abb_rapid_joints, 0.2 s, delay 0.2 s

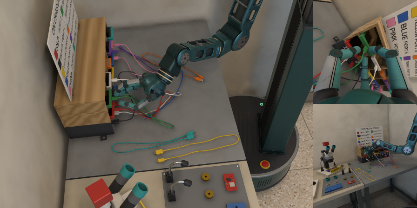R joints -43 11 99 12 -55 61, 527 356 155, 92 25 -29, 37 -77 52, 25, tips 0 -21 152, 17 10 152, -18 11 153. Torso joints 654. Base. Camera 244 1081 1058, 14 -61 -78, -99 -14 -6
MoveAbsJ [-43.2,11.0,99.3,12.4,-55.2,61.4], vmax, fine, tool0;
g_MoveTo 25.0;
Set_thumb [0.0,-21.3,152.0];
Set_index [17.2,9.9,152.1];
Set_middle [-18.3,10.6,152.7];
Set_torso [654.0];
Set_base [0.0,0.0,0.0];

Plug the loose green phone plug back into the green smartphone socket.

MoveAbsJ [-45.3,7.9,104.8,10.1,-57.1,64.2], vmax, fine, tool0;
g_MoveTo 23.4;
Set_thumb [0.0,-20.1,151.9];
Set_index [17.0,10.1,152.2];
Set_middle [-16.6,10.2,152.4];
Set_base [-0.2,0.0,0.0];
